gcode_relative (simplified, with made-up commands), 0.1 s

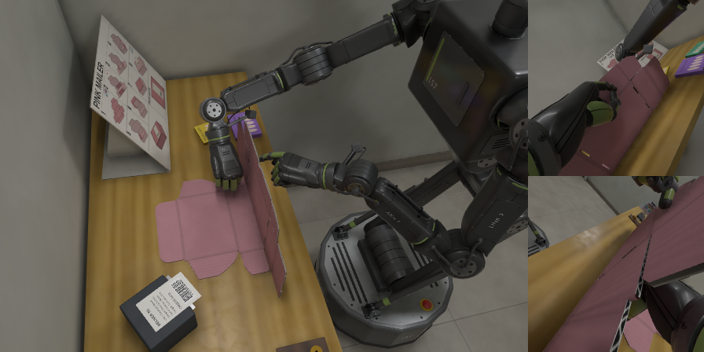R 576 -81 777, 2 8 -100, -17 98 8, 0, tips 21 44 80, 17 48 125, 6 43 75, -10 40 67, -22 38 60. L 480 5 894, 42 -30 -86, -69 50 -52, 0, tips 32 -78 95, 29 -111 121, 5 -40 64, -10 -38 58, -22 -37 54. Base. Camera 688 620 1680, -17 -62 -77, -97 23 4

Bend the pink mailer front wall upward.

T1 G91 G1 X-0.6 Y0.0 Z0.5
T2 G91 G1 X-14.8 Y-0.4 Z2.9 A1.0 B1.1 C-1.1 S0.0
T2 M100 (index) -0.8 -0.9 -0.3
